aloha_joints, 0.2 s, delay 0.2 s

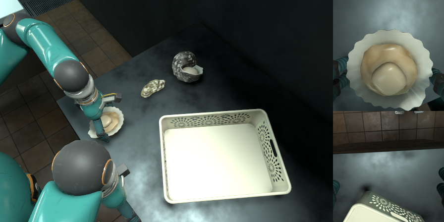R joints 36 146 25 108 -32 91 131, 370 -237 1044, 0 0 -100, 0 100 0, 126, tips 0 -75 146, 12 74 147, -12 74 147. L joints 138 48 -70 104 -73 96 -33, 449 -2 938, 8 -4 -100, -52 -85 0, 100, tips 0 61 146, 12 -56 147, -12 -57 146. Torso joints 299. Camera 411 -362 1563, 30 38 -88, 79 -62 0
[2.405, 0.835, -1.225, 1.808, -1.267, 1.671, -0.572, 0.79, 0.000, 0.061, 0.146, 0.012, -0.056, 0.147, -0.012, -0.057, 0.146, 0.627, 2.544, 0.441, 1.893, -0.560, 1.587, 2.285, 1.00, 0.000, -0.075, 0.146, 0.012, 0.074, 0.147, -0.012, 0.074, 0.147, 0.299]

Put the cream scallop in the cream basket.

[2.474, 0.831, -1.206, 1.732, -1.206, 1.728, -0.605, 0.67, 0.000, 0.048, 0.147, 0.012, -0.048, 0.148, -0.012, -0.044, 0.147, 0.626, 2.544, 0.441, 1.893, -0.560, 1.586, 2.285, 1.00, 0.000, -0.075, 0.146, 0.012, 0.074, 0.147, -0.012, 0.074, 0.147, 0.299]
